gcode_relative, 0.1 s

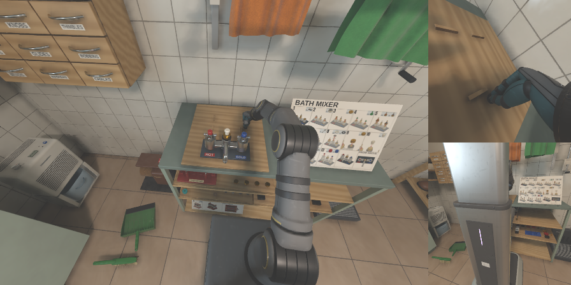R 656 51 796, 0 0 -100, 92 39 0, 0, tips 13 30 104, 17 41 105, 3 45 105. Base. Camera 16 166 1405, 63 6 -77, 9 -100 0

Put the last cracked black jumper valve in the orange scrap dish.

G91 G1 X-1.0 Y0.8 Z7.9 A0.0 B0.0 C1.0 S0.0
M100 (thumb) -1.0 -1.8 1.6
M100 (index) 0.6 2.1 1.3
M100 (middle) 0.2 0.2 1.4
